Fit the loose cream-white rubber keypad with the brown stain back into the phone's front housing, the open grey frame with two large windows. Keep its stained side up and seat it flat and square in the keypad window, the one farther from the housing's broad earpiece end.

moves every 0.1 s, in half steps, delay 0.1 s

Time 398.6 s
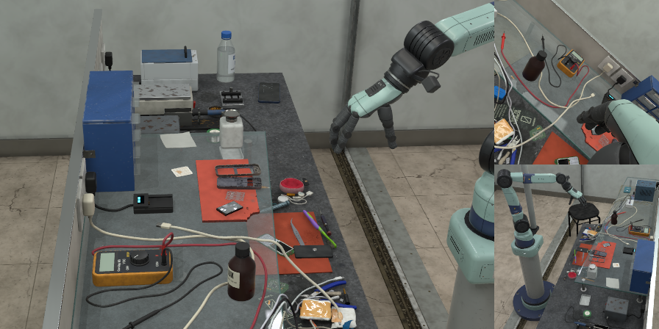C529 R562696622500600500402500483096t515488623i521606624m504606625r487607622l472604602e668634683

hold
Rm500498500
Ri498500500m500481499r500489501l500498501
Ri496500500m500456485r500458494l502476507
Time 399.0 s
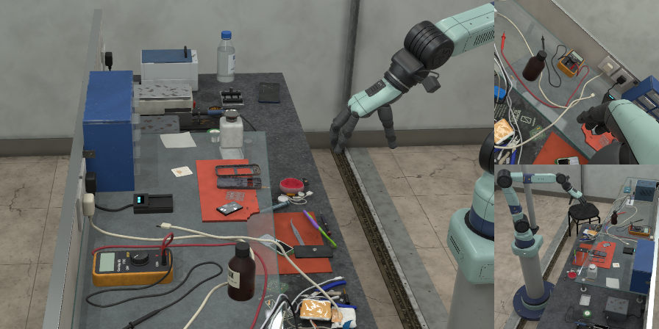C529 R562696622500600500402500483096t515488623i521606624m504605625r487606622l472604602e668634683

Ri495500500m502444462r502436467l506446496
Rm502458456r503448447l507439468
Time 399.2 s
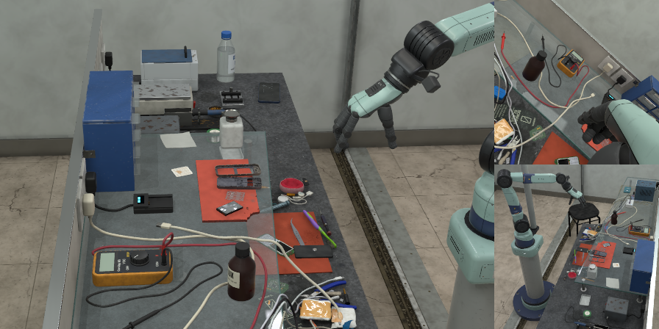C529 R562696622500600500402500483086t515488623i518605624m504573618r487578620l473590608e668634683

Ri498500500m502482468r502476456l504462454
Rl502488463
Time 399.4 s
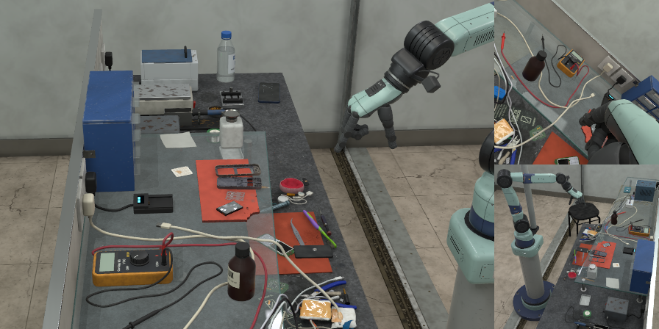C529 R562696622500600500402500483072t515488623i516604624m506545585r490540581l478542587e668634683

Rm500499494l500500483
Rt500501500i500499500m500500496r500501495l501500494
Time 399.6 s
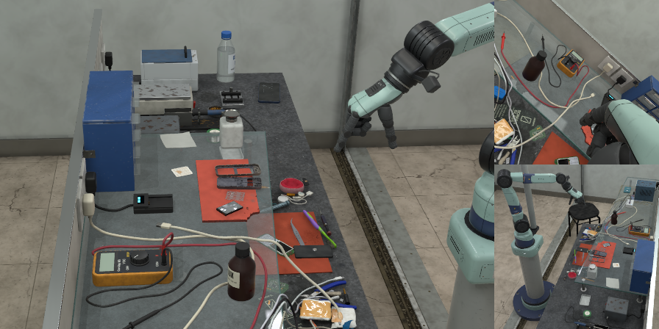C529 R562696622500600500402500483072t515488623i516605624m506544578r490539571l478539563e668634683

R491502508500500503500t500511501i500489501
R477504522499498507500t500514501i500488501
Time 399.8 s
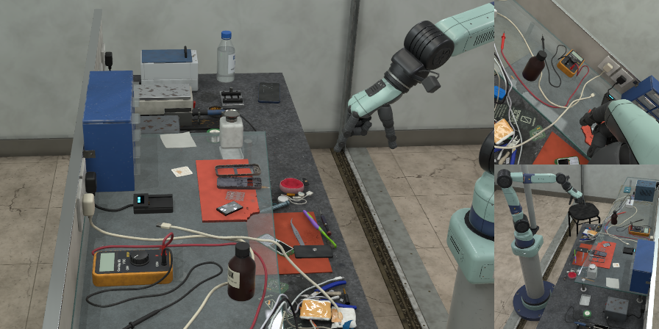C529 R562696622500600500402500483070t515489623i516604624m506544575r490540568l479539560e668634683

R456510546497496514500t500509502i500492502m500500499
R437514567497494523500t500522501i500478501m500500497r500500497l500501498
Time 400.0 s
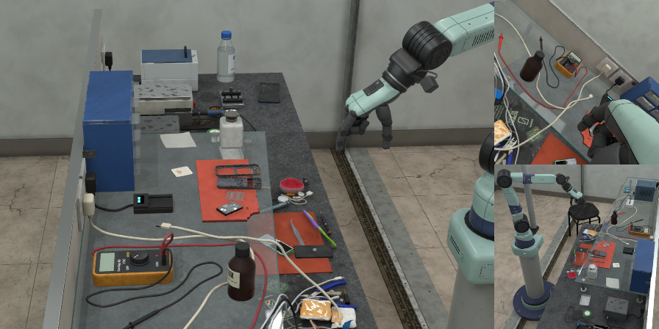C529 R560696624498600500402498482055t515499624i516594625m506544575r490540566l479539559e668634683

R419520586496492530500t500508501i500491501m500500499r500500499l500501500
R403522598494492534500t501520499i501480499m500500498r500500498l500500499
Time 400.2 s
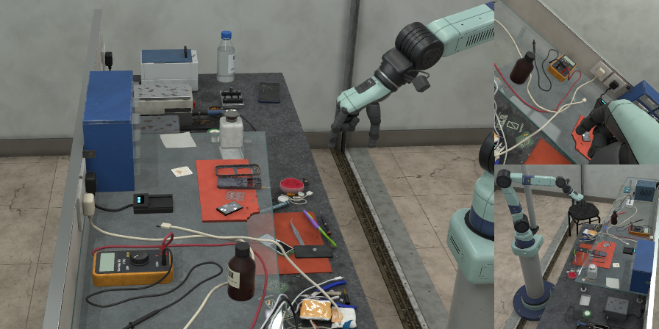C529 R554697630491600498402491480040t515508626i515583627m506544573r490540565l479539558e669634683

R402526600494492534500t500494499i500507499m500500501r500500501l500499501
R410524591494492531500t499490499i499511499
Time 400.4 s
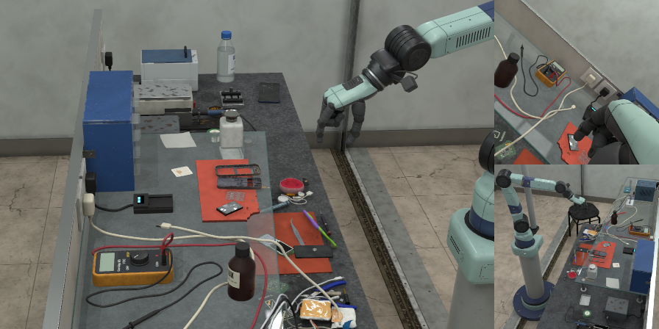C529 R546699638482598496404482478030t516516625i516577626m506544573r490540565l479539558e669634682

R420522581497492528500t499487499i499514499
R424522577498494521500m500500501r500500501
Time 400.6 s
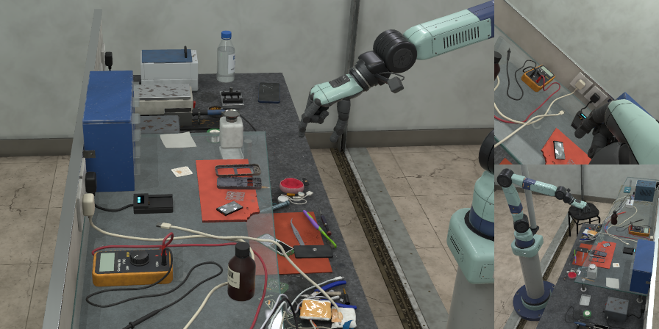C529 R538701645474596494407473476044t515507625i515587626m506544574r490540565l478539559e667634680

R423522576503496514500
R422522574506496509500
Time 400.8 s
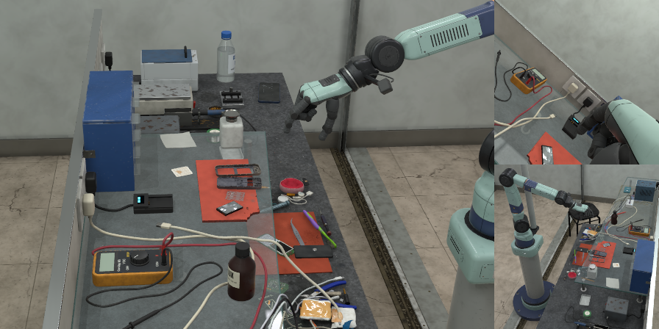C529 R532703651469595493409468474049t515503624i515590625m506544574r490540566l478539559e663633678

R413526577508496506500
R400532587508494503500e386514430
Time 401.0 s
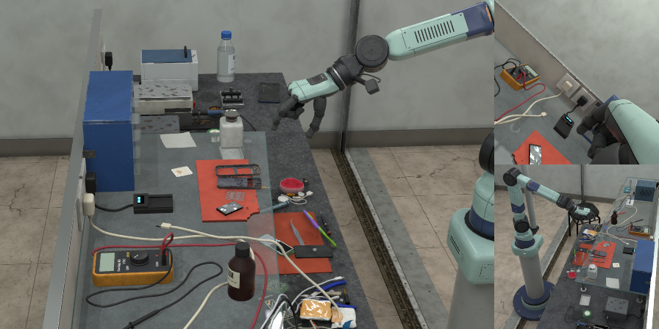C529 R525705658467594495410467473049t515503624i515591625m506544574r490540566l478539559e658633674

R389540595510492501500e363524435
R383546598510492501500e350534456
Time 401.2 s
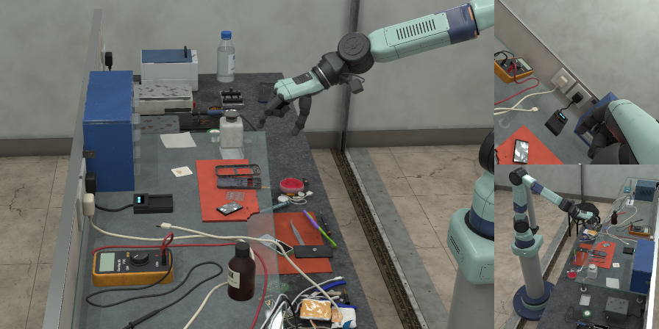C529 R517708665467594497410468471049t515503624i515591625m506544574r490540566l478539559e649634668

R382552597510490501500e346544478
R382558594510492499500
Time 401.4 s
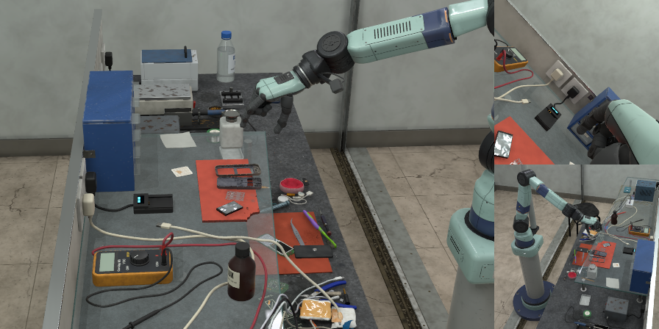C529 R507711673467594499411468467049t515503624i515591625m506544574r490540566l478539559e637636663

R385564588509492497500
R389568578507492496500
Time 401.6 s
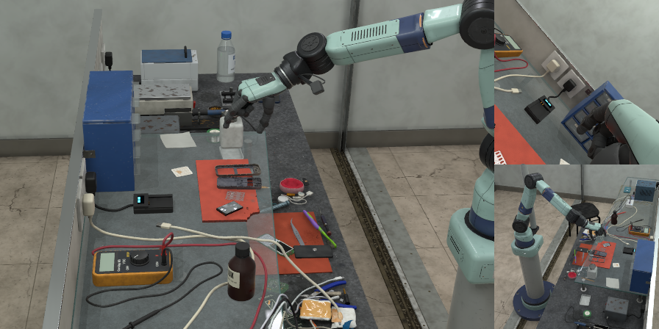C529 R497716681468595501412470464049t515503624i515591625m506544574r490540566l478539559e624640662

R401570567507492496500
R412570553507494496500
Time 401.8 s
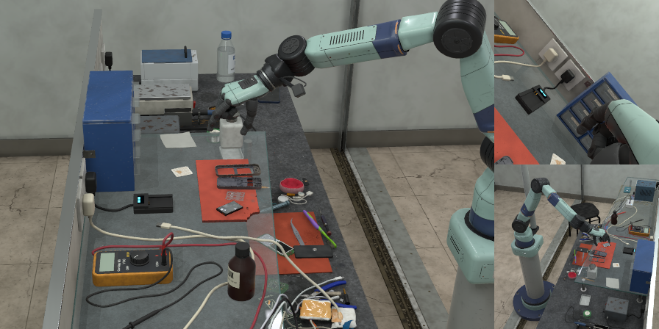C529 R488722688469595502412472461049t515503624i515591625m506544574r490540566l478539559e612646663

R426566542506496497500e411566518
R439562529504496499500
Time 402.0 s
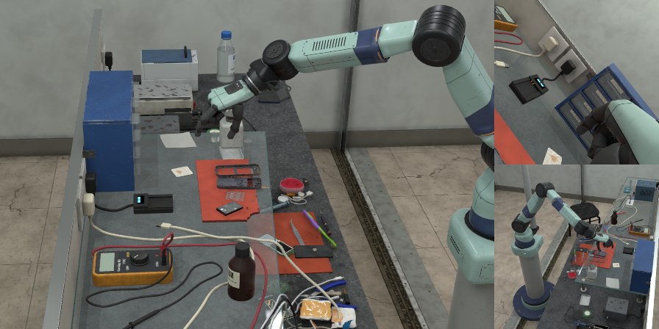C529 R481728692471596503412475459049t515503624i515591625m506544574r490540566l478539559e602652666

R452556519
R463548511
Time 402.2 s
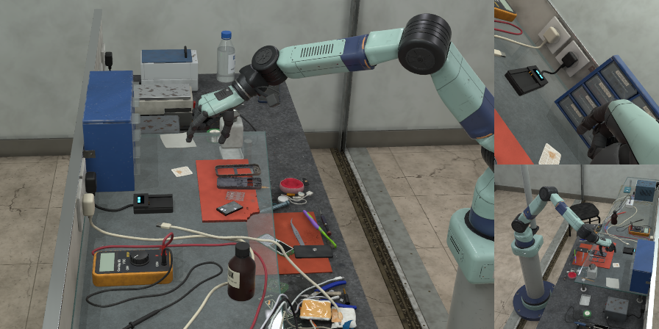C529 R476733695471596504413476458049t515503624i515591625m506544574r490540566l478539559e595657667

R475534505500500500500
R486520503
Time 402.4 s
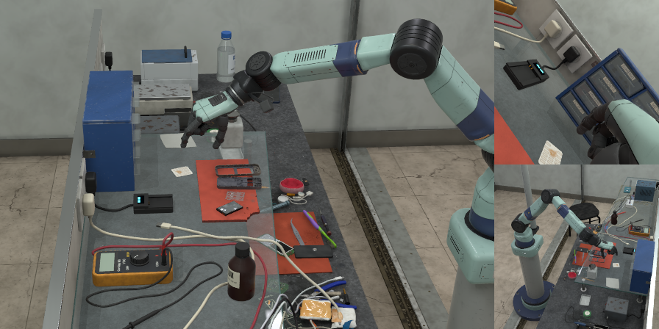C529 R473737696471596504413476457049t515503624i515591625m506544574r490540566l478539559e592661668

hold
hold
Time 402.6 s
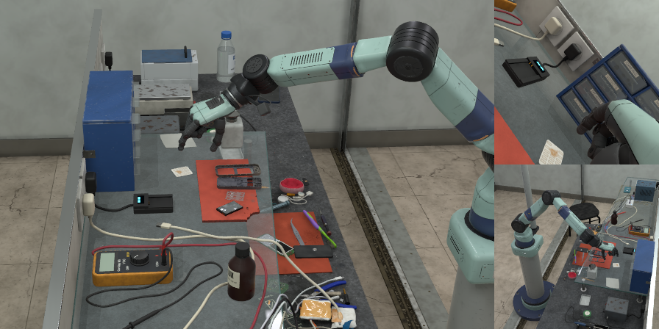C529 R472738696472596504413476457049t515503624i515591625m506544574r490540566l478539559e590663669

hold
R484500498494510503500
R469500497489518503500
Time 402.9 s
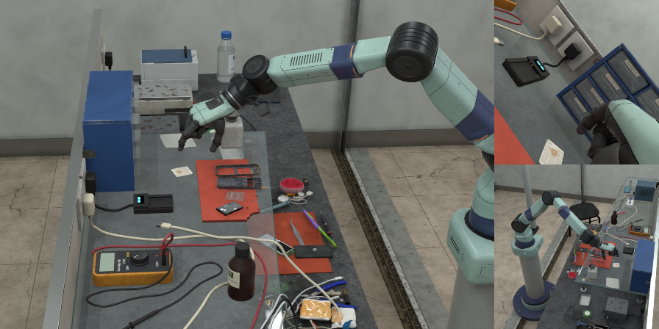C529 R472738696471596504413476457049t515503624i515591625m506544574r490540566l478539559e590663669

R453506495483526506500
R449510497480530506500
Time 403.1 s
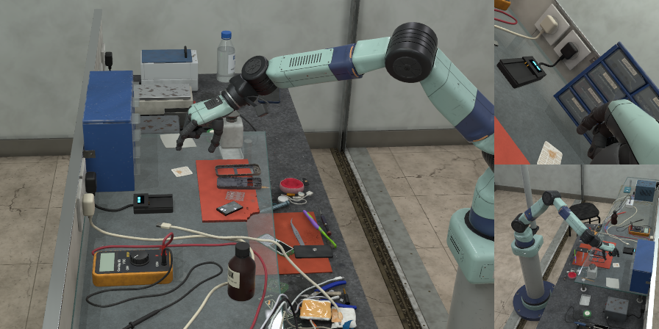C529 R470738696471596503411474462049t515503624i515591625m506544574r490540566l478539559e589664669

R451522498479532507500e473532493
R456528498479530507500
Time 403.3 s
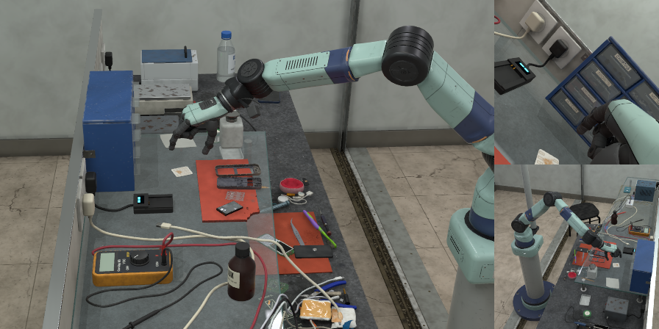C529 R466739695470595500409471470049t515503624i515591625m506544574r490540566l478539559e587666669

R466538497486520506500
R477540497
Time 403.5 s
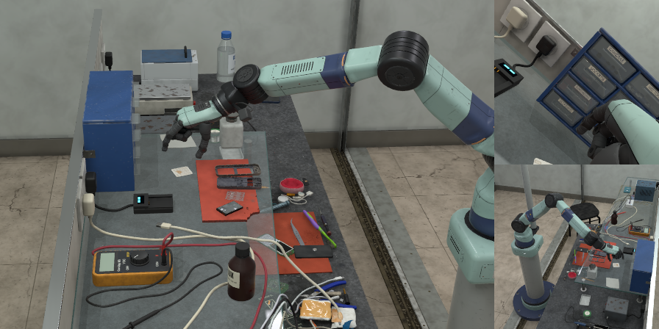C529 R462741695468595497407468481049t515503624i515591625m506544574r490540566l478539559e585668668

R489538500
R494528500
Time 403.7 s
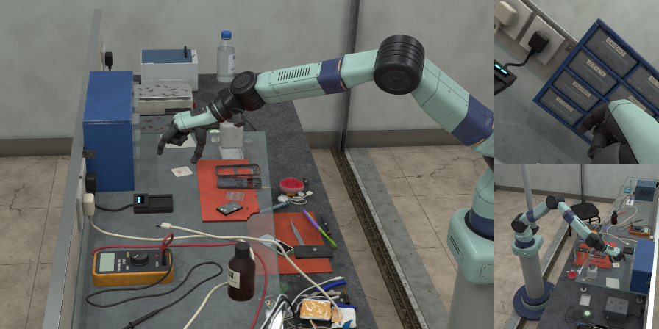C529 R460744695467594495407466486049t515503624i515591625m506544574r490540566l478539559e583671668

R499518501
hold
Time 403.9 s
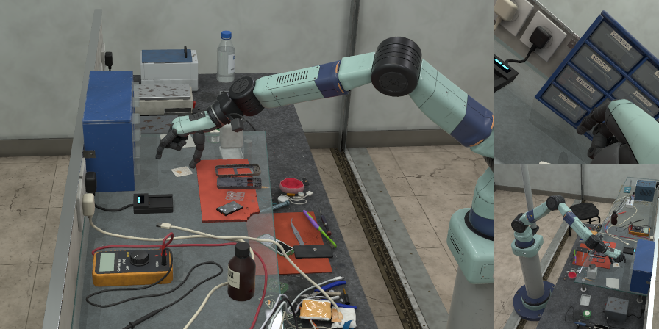C529 R459747695466594495407466486049t515503624i515591625m506544574r490540566l478539559e582672669

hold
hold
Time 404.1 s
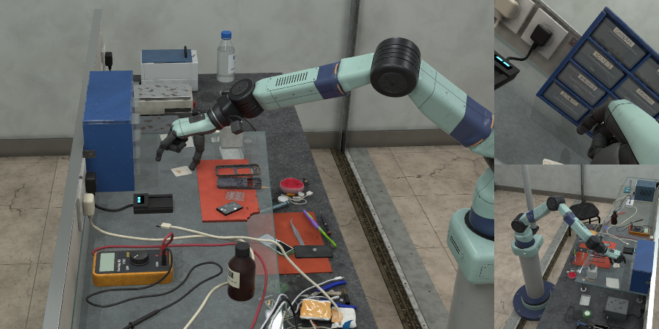C529 R459748695466594496407466486049t515503624i515591625m506544574r490540566l478539559e582672669

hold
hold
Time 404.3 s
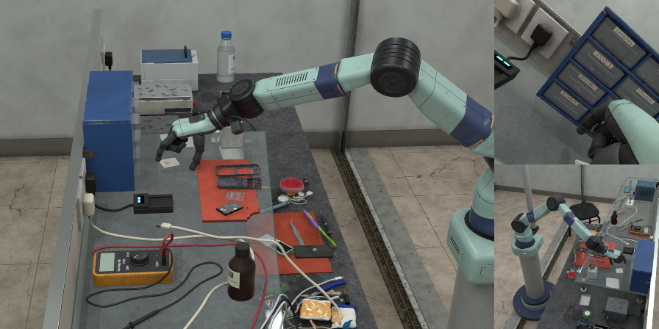C529 R459748695466594496407466486049t515503624i515591625m506544574r490540566l478539559e582672669

R494498511506498497500t500501499i500497497
R489496523514496494500t502507494i501488484
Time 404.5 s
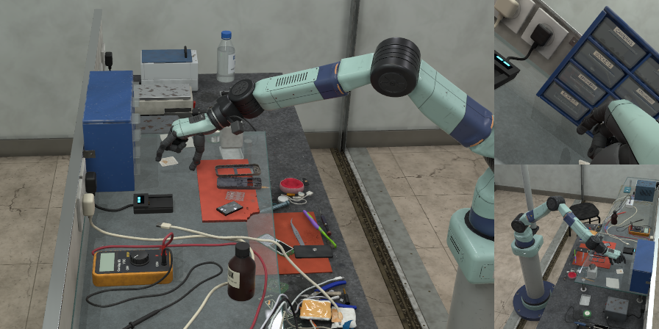C529 R459748695466594496407466486049t515503624i515591625m506544574r490540566l478539559e582672669

R486496531526492492500t501512485i501488483
R484496530534490489500t501510484i501492487
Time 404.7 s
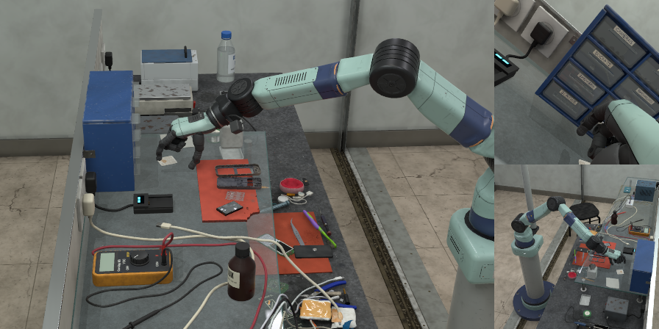C529 R458748696467594498407467484043t515506623i515584621m506544574r490540566l478539559e581673669

R486498528540488486500t499503491
R486498525541486485500i500501500
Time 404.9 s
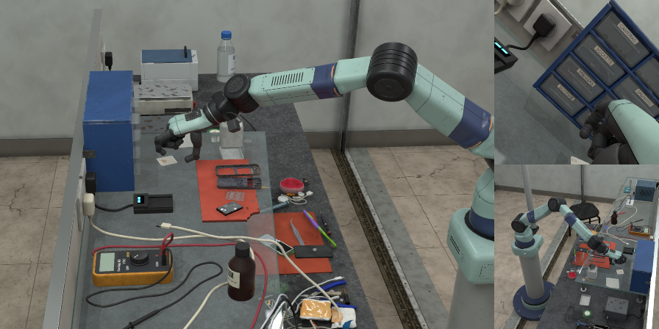C529 R457748699470595505406472479030t516515612i516577609m506544574r490540566l478539559e580675668

R487502527544486485500t500504498i501496498m500500499r500500499e476542473
R486502525544486485500t500503497i500500499m500499500r500501500
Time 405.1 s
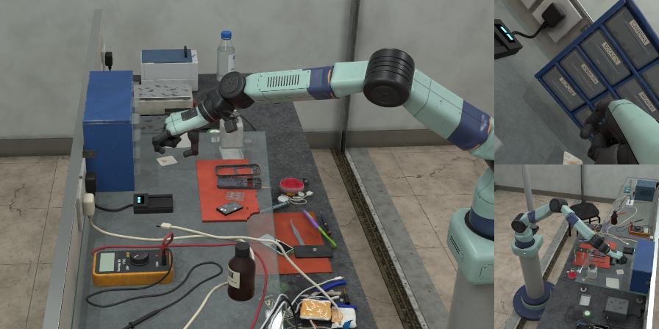C529 R456748702474595515406479472031t516515609i516577608m506544574r490540566l478539559e578678666

R487504524544486485500t500503499i500496499m500500499r500500499
R487504524540488486500t500500499i499502501m500500501r500500501
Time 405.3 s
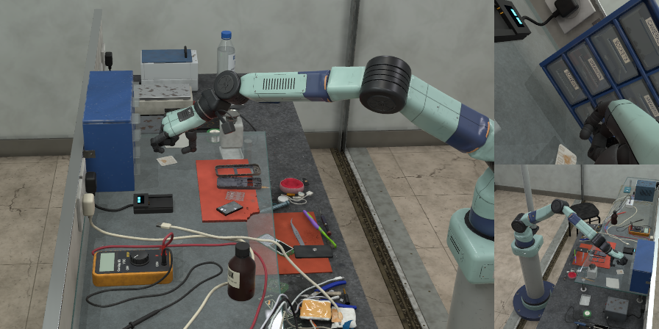C529 R455748704477594526407487466027t516517607i517575607m506544574r490540566l478539559e576682664

R491504517527490490500
hold
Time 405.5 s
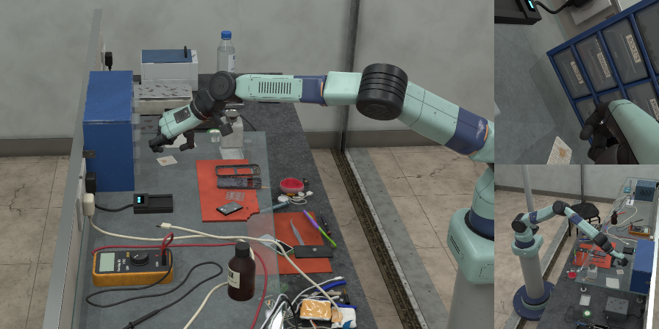C529 R454748707480591536408495462026t516518607i516574607m506544574r490540566l478539559e574685663

hold
hold
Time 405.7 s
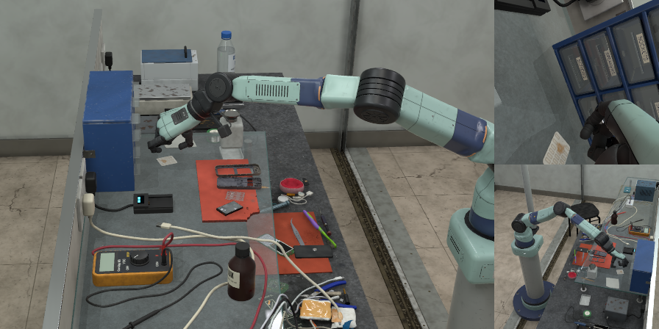C529 R454748708481589541409499459027t516518606i516576608m506544575r490540566l478539559e574687663

hold
R491510503500498500500
R486522506500496500500
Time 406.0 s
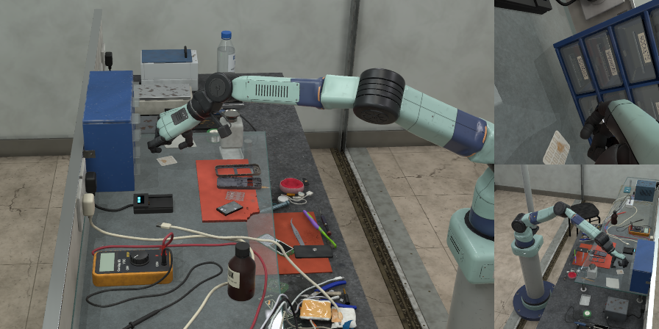C529 R454748708481589541409499459027t516517606i516577608m506544575r490540566l478539559e574687663

R484534507
R490538504500496500500
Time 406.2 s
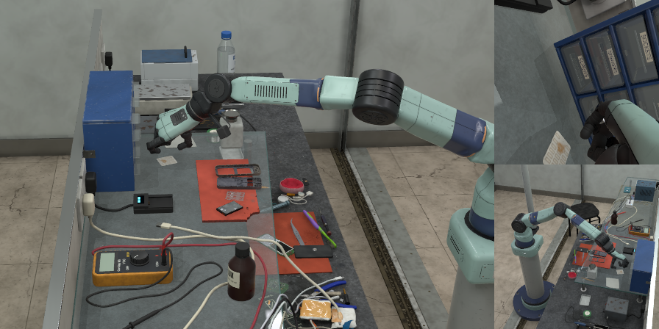C529 R453749709481589541409500458027t516517606i516577608m506544575r490540566l478539559e573688664

R494534503
R499526501
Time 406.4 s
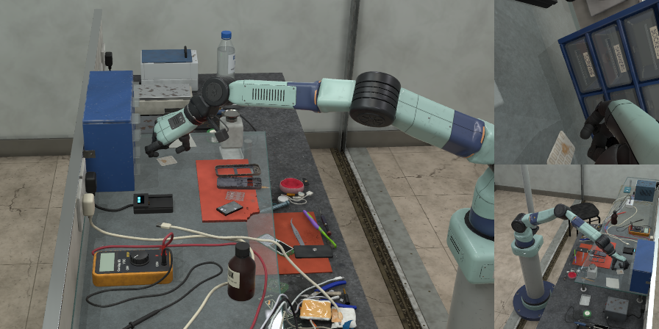C529 R451752709480589541409500457027t516517606i516577608m506544575r490540566l478539559e572690665

R500516500
hold
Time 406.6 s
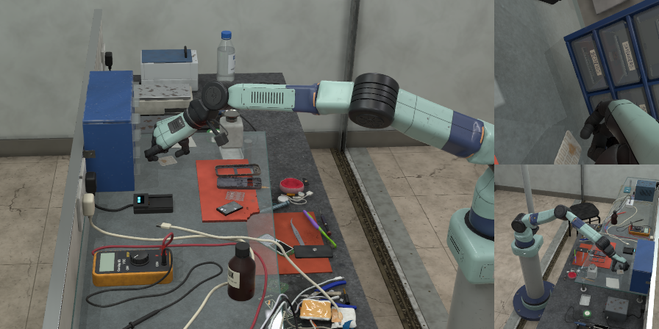C529 R451755709480589541410500457027t516517606i516577608m506544575r490540566l478539559e571691666

hold
R500500500
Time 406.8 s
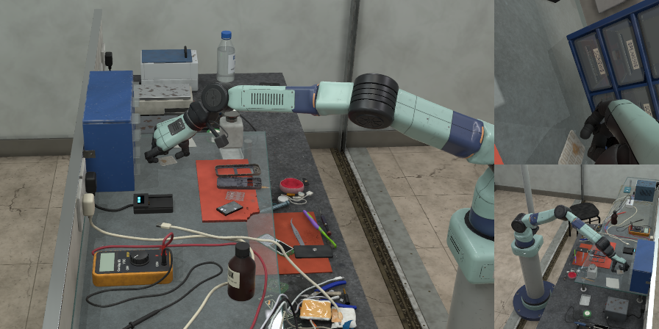C529 R451756709480589541410500457027t516517606i516577608m506544575r490540566l478539559e571691666

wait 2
Rt501505500i501495500
hold
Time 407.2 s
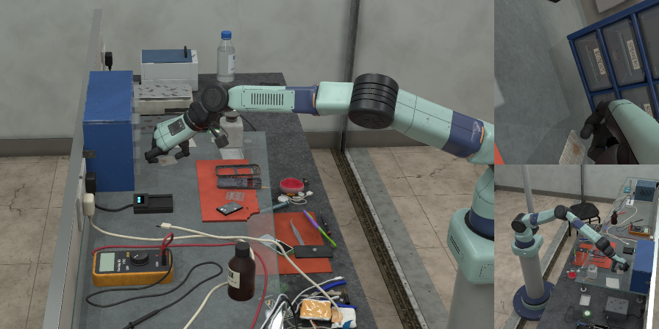C529 R451756709480589541410500457027t516518606i516577608m506544575r490540566l478539559e571691666

Ri501495500
Rt500499500i500499500
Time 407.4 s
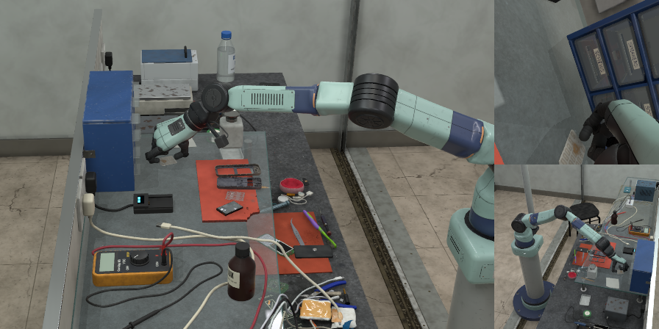C529 R451756709480589541410500457023t517521607i517573608m506544575r490540566l478539559e571691666

Rt499500500i500497499m500500498r500500499
Rt499501499m500500497r500500497l501501498
Rt500503499i500496499m500500497
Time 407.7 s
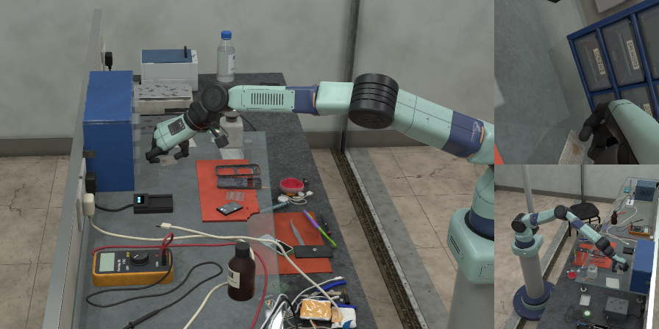C529 R451756709480589541410500457023t516520607i517573608m506544574r490540566l478539559e571691666

Rt501504499i501496499m500500497r500500497l501500497
Rm500500497r500500497l500500498
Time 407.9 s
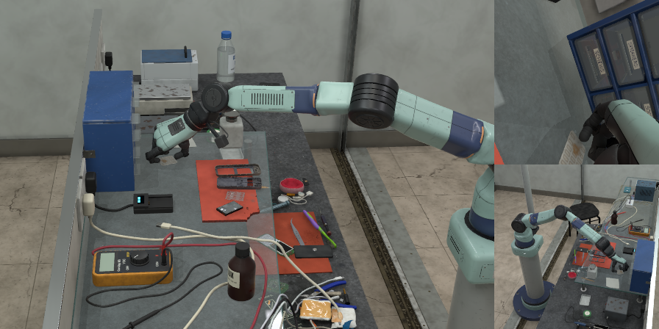C529 R451756709480589541410500457023t516520607i517573608m506544572r490540564l479539558e571691666

Rm500500497r500500497l500500498
Rt500503499m500500497r500500497l500501498
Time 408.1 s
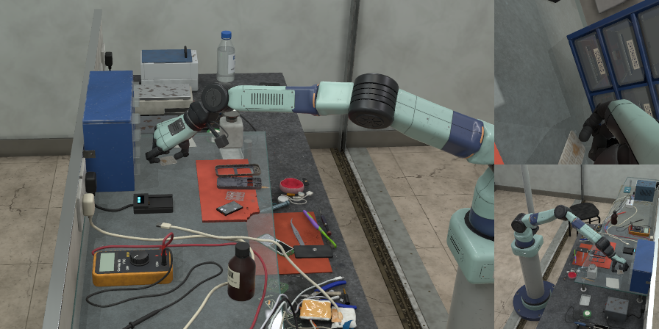C529 R451756709480589541410500457023t517520607i517573608m506544570r490540563l479539556e571691666

hold
hold
R500494500m500500499r500501499l500501499
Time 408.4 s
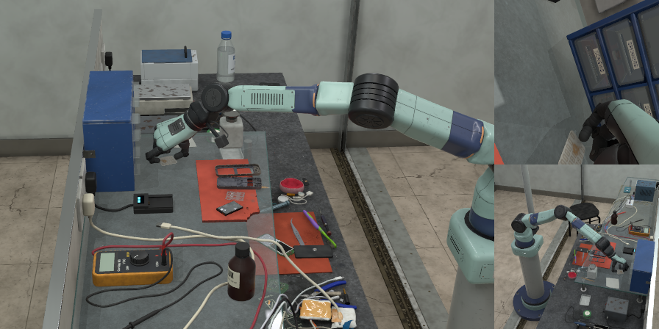C529 R451756709480589541410500457023t517520607i517573608m506544567r490540560l479540554e571691666

R501484499
R510472496
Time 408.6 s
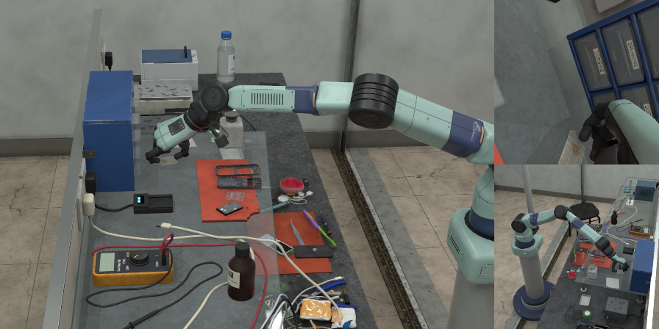C529 R451756709480589541410500457023t517520607i517573608m506544567r490541560l478541554e571691666

R524462490e519466476
R545460483500506503500
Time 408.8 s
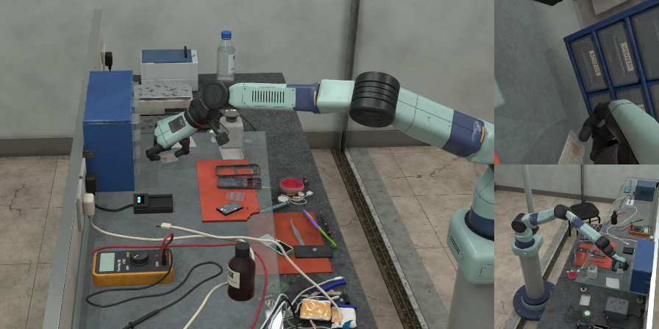C529 R452753709480589541410500457023t517520607i517573608m506544567r490541559l478541553e572690666

R565464475499514504500
R579472469500520506500
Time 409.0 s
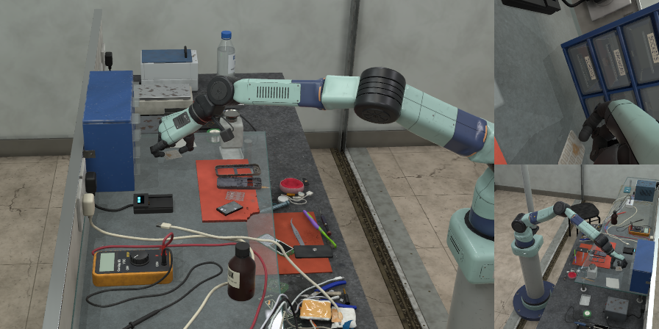C529 R456750707480589541409499458023t517520607i517573608m506544567r490541559l478541553e574686663

R588480467499524507500
R591488464499526507500
